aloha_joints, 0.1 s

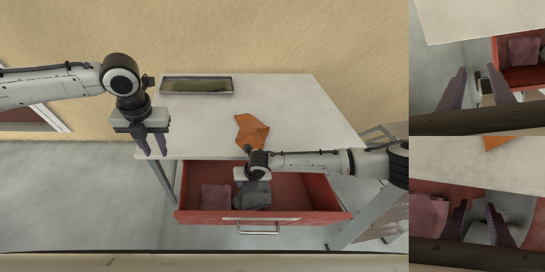R joints 62 35 -109 95 53 -59 76, 405 -176 646, 11 -2 -99, -1 -100 2, 36. L joints 90 41 -93 113 89 -87 71, 409 152 912, 0 0 -100, 0 -100 0, 41. Torso joints 367. Base. Head 0 52. Camera 145 0 1329, 62 0 -79, 0 -100 0
[1.563, 0.719, -1.627, 1.966, 1.547, -1.515, 1.243, 0.32, 1.090, 0.618, -1.901, 1.658, 0.932, -1.034, 1.322, 0.28, 0.367, 0.000, 0.000, 0.000, 0.002, 0.907]

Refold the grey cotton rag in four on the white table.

[1.563, 0.719, -1.627, 1.966, 1.547, -1.515, 1.243, 0.32, 1.089, 0.610, -1.903, 1.653, 0.929, -1.042, 1.326, 0.28, 0.367, 0.000, 0.000, 0.000, 0.002, 0.908]
